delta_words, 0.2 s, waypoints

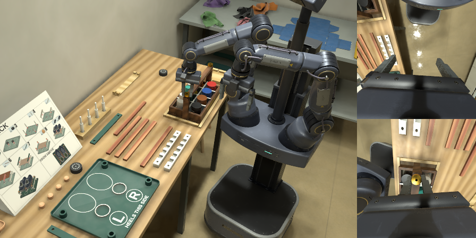R 91 1009 1443, 0 100 0, -98 0 22, 25. L 265 854 1180, 0 100 0, 81 0 -58, 110. Base. Camera 1175, 3 63 78, 100 -5 0

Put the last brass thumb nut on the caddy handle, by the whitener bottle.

R down 1 cw 18 open 15 L right 0 B500500500
